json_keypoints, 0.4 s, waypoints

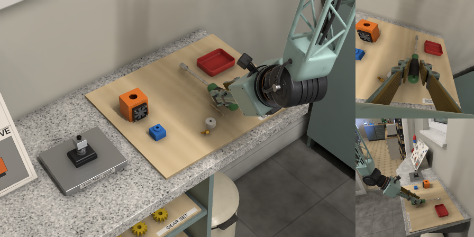R 354 -714 71, -14 -74 -66, -99 4 17, 31. Base. Camera 1123 78 1053, -44 -56 -70, -78 62 -1
{"arm": {"points": [370.8, -624.9, 150.0, 379.3, -714.8, 66.9, 329.2, -713.0, 75.5]}, "base": [0.0, 0.0, 0.000]}

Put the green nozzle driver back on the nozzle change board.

{"arm": {"points": [372.3, -624.5, 129.5, 363.7, -713.3, 48.6, 344.0, -712.3, 52.1]}, "base": [-0.2, -0.5, 0.000]}
